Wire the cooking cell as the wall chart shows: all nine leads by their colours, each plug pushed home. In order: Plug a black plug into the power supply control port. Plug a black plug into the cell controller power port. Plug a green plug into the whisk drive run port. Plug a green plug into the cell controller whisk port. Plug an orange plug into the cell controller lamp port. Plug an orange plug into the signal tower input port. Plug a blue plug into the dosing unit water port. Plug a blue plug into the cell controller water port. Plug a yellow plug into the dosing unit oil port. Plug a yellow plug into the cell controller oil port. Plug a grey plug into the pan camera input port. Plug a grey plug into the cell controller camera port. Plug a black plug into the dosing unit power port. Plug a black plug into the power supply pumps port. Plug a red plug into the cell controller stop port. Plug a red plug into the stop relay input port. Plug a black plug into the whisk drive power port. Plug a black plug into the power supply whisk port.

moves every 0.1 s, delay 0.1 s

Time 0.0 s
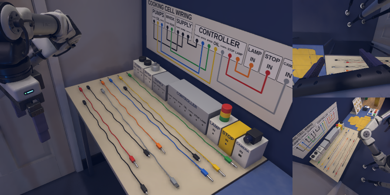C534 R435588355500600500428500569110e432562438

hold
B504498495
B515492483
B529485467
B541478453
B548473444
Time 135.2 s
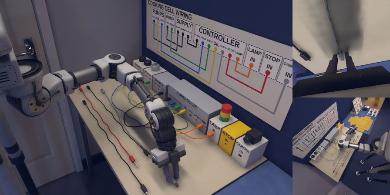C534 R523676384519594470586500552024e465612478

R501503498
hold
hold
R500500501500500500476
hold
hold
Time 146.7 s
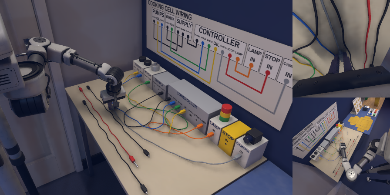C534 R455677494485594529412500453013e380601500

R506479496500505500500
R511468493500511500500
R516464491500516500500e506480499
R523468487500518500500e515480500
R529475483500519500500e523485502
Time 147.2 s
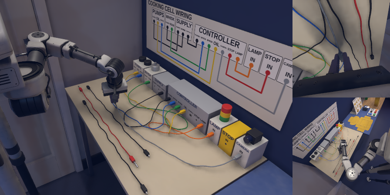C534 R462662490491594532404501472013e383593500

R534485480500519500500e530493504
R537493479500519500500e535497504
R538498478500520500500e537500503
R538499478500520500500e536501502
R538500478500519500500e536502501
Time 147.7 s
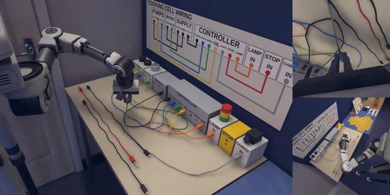C534 R481658479503594534400500507013e401591502

R538501477500519499500e536503499
R539500477500519499500e535503498
R538500477500519500500e535501496
R538500478500519500500
R538500478500520499500
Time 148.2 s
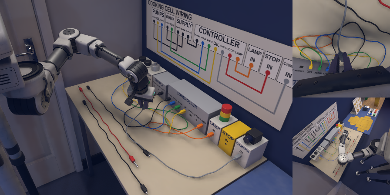C534 R501658467514594531409500541013e420592500

R539501480500520499500
R540503482500519500500e529504493
R541507488500519500500e528507492
R542510494500519499500e522509494
R542513501499519499500e518512495
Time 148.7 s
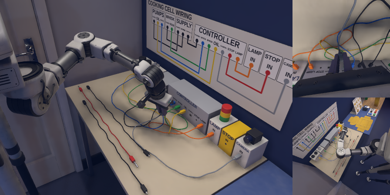C534 R522661459524594524428500570013e435596496

R540514506499519500500e516512495
R534513508500516500500
R526511507500512499500
R518508505500507499500
R512505504
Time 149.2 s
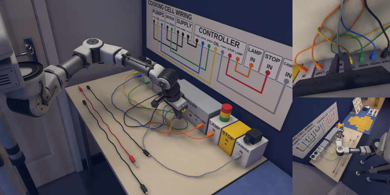C534 R538667462530594517448501585013e442602494

R507503502
hold
hold
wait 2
R504500498
R508500496499500501500
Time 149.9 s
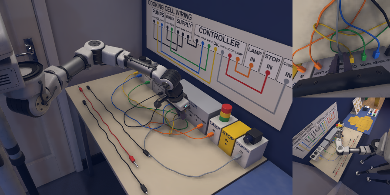C534 R540668463530594517448501585013e444603493

R510500497
R509500500
R508500503
R507500504
R509500505e505497497
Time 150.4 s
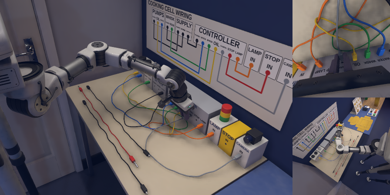C534 R544668463529594516448501585013e447604491

R511501507501500499500
R511501507
R510501507
R507501505
hold
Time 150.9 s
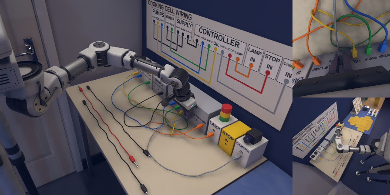C534 R547668464528595516448501586013e449603490

hold
R504501503
R501501501501500498514
R500501501501500498511
hold
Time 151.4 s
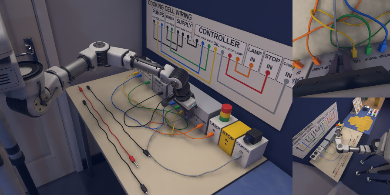C534 R547668464529594517448501586013e448603491

hold
R499499500
R494489498
R487477498500499500500
R477467501500494500500e482478507
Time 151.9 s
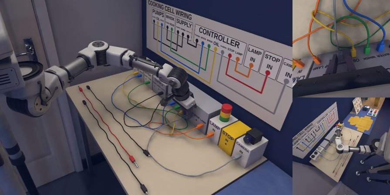C534 R544664464530594518448501585024e446601492

R467464505500489500500e475474509
R458472515500485500500e466478512
R453483524500483501500e462486513
R451493530500482501500e456492514
R450499532499481500500e455495512
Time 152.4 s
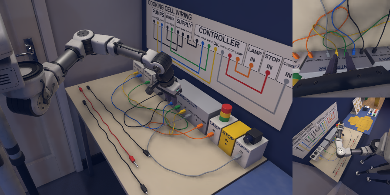C534 R523651472525594525428501569024e429592498

R450501533500481500500e454496510
R450500533500481501500e455496507
R451500532500481501500e454496505
R451500532500481501500e453496503
R451500532500482500500e453497500
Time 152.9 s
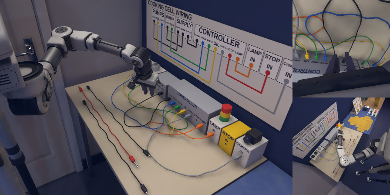C534 R497651489515594531409501541024e404590501

R450501532500482500500e454498497
R450501531500482501500e455498495
R451500531500481501500e457498493
R451500531500481500500e458500491
R451500531500482500500e459500489
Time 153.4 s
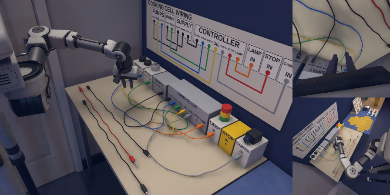C534 R472652506504594534400502509024e380589498

R450500531500482501500e461499487
R450500531500481501500e464499486
R451500531500481500500e466500485
R451500531500482500500e469501485
R451501531500482500500e470500484
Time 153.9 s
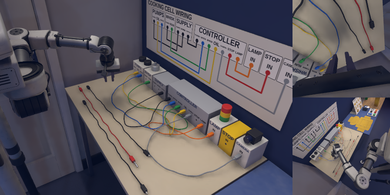C534 R446652522493594533403501476024e361589491

R451504530500482500500e475501485
R453511529500482500500e478505487
R456517527500482500500
R464521522500484501500
R473520516501488501500
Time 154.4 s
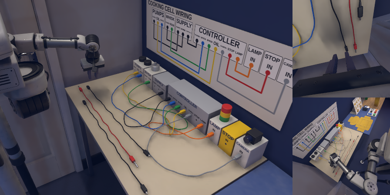C534 R422658536483594529416501446024e350593485

R483516510501494500500
R490510506500498500500
R495505503
R499502502
hold
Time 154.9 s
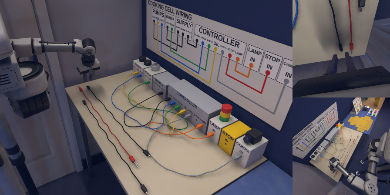C534 R417663540481594528419501442024e348596484

R500500500
hold
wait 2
R499508501
R498516502500501500500e498506500
R497523503500503500500e498509500
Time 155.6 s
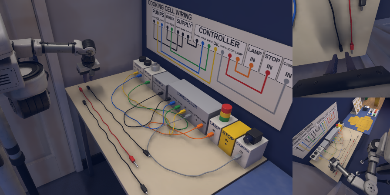C534 R417666540481594528418501442024e348597484

R497525504e498509500
R496523505e499512501
R497517505500501500500e500509501
R498512504
R499508502
